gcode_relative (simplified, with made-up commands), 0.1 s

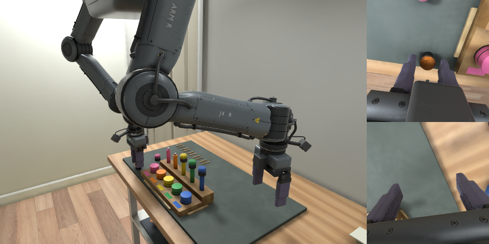R 245 -294 125, 2 0 -100, -26 -97 0, 94. L 54 205 43, 0 0 -100, 0 -100 0, 41. Base. Camera -260 -663 527, 50 80 -32, 85 -53 -1

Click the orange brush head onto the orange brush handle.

T2 G91 G1 X0.0 Y-0.2 Z-4.7
